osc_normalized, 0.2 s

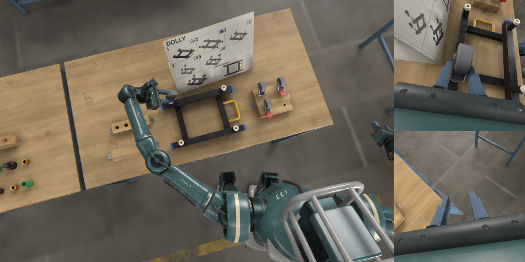R 393 -421 1060, 64 -25 -73, -36 -93 0, 38. L 529 479 997, 19 -70 -68, -96 -27 1, 30. Base. Camera 196 344 1990, 17 0 -98, 2 -100 0

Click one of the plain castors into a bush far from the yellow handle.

[0.000, 0.000, 0.000, 0.000, 0.000, 0.000, 0.30, 0.001, 0.000, -0.034, 0.000, 0.000, 0.000, 0.99, 0.000, 0.000, 0.000]
